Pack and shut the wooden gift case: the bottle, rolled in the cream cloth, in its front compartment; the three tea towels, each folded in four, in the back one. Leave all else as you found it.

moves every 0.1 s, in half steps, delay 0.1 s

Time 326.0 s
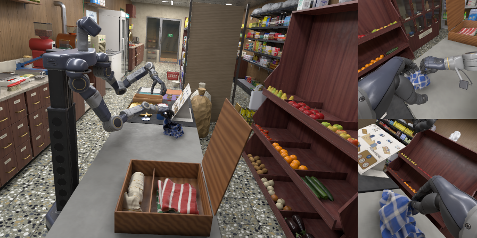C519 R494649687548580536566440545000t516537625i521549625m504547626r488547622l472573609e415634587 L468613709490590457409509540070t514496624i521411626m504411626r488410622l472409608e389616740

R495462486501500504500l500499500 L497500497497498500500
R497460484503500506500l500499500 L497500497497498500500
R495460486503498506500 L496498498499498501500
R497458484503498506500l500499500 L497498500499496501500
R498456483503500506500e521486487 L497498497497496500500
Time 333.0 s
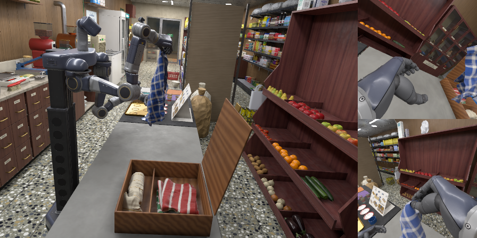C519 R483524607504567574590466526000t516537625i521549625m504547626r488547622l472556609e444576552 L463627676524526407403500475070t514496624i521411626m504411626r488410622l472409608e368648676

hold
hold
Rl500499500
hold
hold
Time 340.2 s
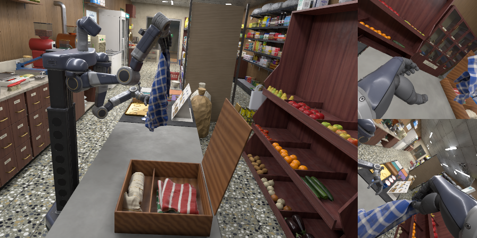C519 R482524602523585547477457588000t515537625i521549625m504547626r488547622l473551609e443556554 L463627676524526407403500475070t514496624i521411626m504411626r488410622l472409608e368648676

hold
hold
hold
hold
hold
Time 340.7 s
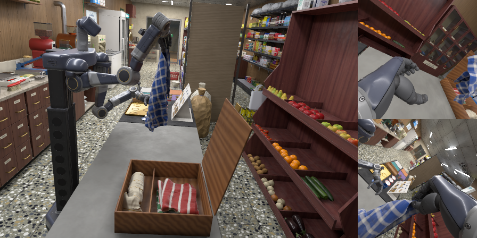C519 R482524602523585547477457588000t515537625i521549625m504547626r488547622l473551609e443556554 L463627676524526407403500475070t514496624i521411626m504411626r488410622l472409608e368648676

hold
hold
hold
L495504488
L493508477497498500500
L492510464494498500500
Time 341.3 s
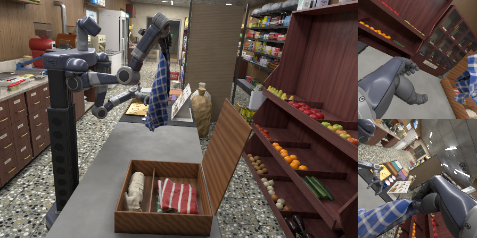C519 R482524602523585547477458588000t515537625i521549625m504547626r488547622l473551609e443556554 L463628674525525406403500474070t514496624i521411626m504411626r488410622l472409608e368648672

L491512457496498498500
L489514451495498497500e498480416
L487516450493498498500
L489518446493498498500
L489518443493498498500
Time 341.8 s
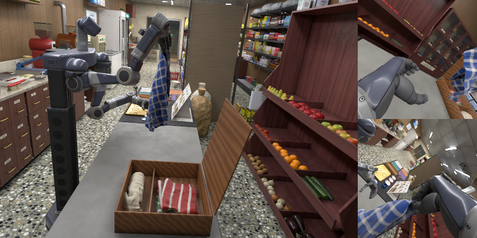C519 R482524602523585547477457588000t515537625i521549625m504547626r488547622l473551609e443556554 L461632660527519406404500472070t514496624i521411626m504411626r488410622l472409608e366642650

L489518443493496498500
L490518444495496497500e481460437
L493518444495498497500e482462447
R497500503 L495518446494498500500e481466458
L494516452494498500500e481470466
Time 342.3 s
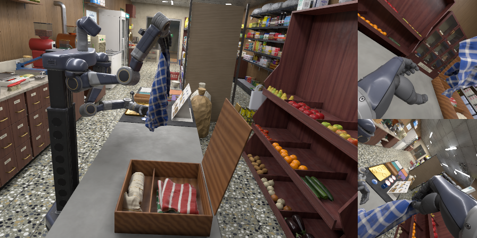C519 R482524602523585547477457588000t515537625i521549625m504547626r488547622l473551609e443556554 L459637645531513406405500469070t514496624i521411626m504411626r488410622l472409608e361631634

L494514457495498497500e485472474
L493510466
L496508474497498500500
L498506486497500500500
L497502497
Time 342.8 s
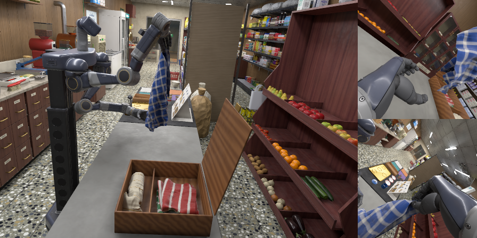C519 R482524602523585547477457588000t515537625i521549625m504547626r488547622l473551609e443556554 L458639636532509406405500468070t514496624i521411626m504411626r488410622l472409608e357626629

hold
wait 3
L498498504
hold
hold
hold
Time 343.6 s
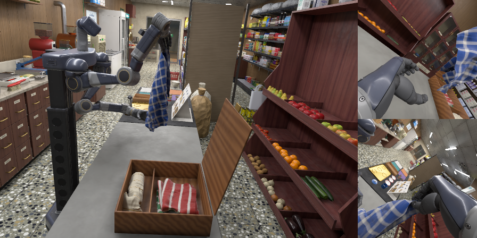C519 R482524602523585547477457588000t515537625i521549625m504547626r488547622l473551609e443556554 L458639636532509406405500468070t514496624i521411626m504411626r488410622l472409608e357626629

L496500496500496497500
L495500488503494495500
L497500481503494492500
L497500479505492490500
L494500476505490488500
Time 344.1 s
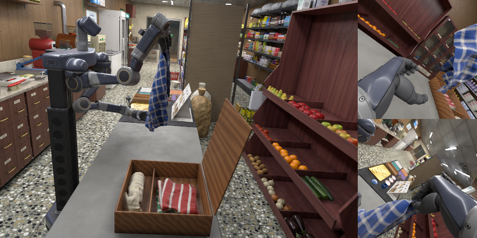C519 R482524602523585547477457588000t515537625i521549625m504547626r488547622l473551609e443556554 L458640633537510408407506463070t514496624i521411626m504411626r488410622l472409608e354622626

L493500471505488488500e487464474
L493502468506488486500e498456467
L495500470506488486500e502456469
L493500468506486486500e504456472
L495500467508486485500e503460476
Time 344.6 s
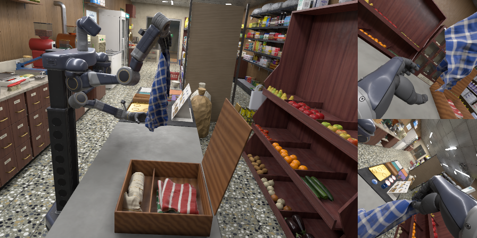C519 R482524602523585547477457588000t515537625i521549625m504547626r488547622l473551609e443556554 L457640624549509413414520453070t514496624i521411626m504411626r488410622l472409608e353610618

L496500463508488485500e501466480
L501498459508488485500
L504494456508488488500
L507492454508488488500e496480493
L505494455508490488500e497486494
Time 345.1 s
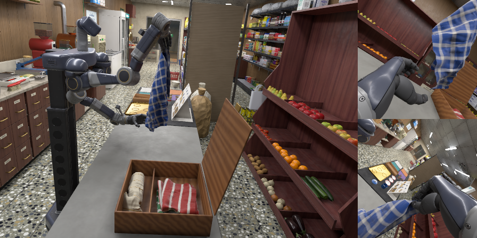C519 R482524602523585547477457588000t515537625i521549625m504547626r488547622l473551609e443556554 L459639613560508421423534446070t514496624i521411626m504411626r488410622l472409608e352602614

L504496459508492491500e505486493
L503494468506494492500e506490495
L504496475505494493500e501498499
L501498486
hold
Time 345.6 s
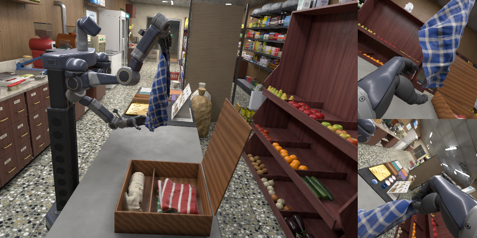C519 R482524602523585547477457588000t515537625i521549625m504547626r488547622l473551609e443556554 L460638604565508425429542443070t514496624i521411626m504411626r488410622l472409608e353600613

L497498503
hold
L499498501
L504500496e500508503
L509500489e500514506
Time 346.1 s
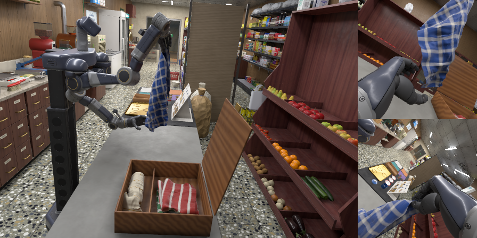C519 R482524602523585547477457588000t515537625i521549625m504547626r488547622l473551609e443556554 L461638604565508425429542443070t514496624i521411626m504411626r488410622l472409608e352600613

L514500485e500518508
L517502483e498522510
L518502478e499524511
L520500477e502524511
L518500478e504522510
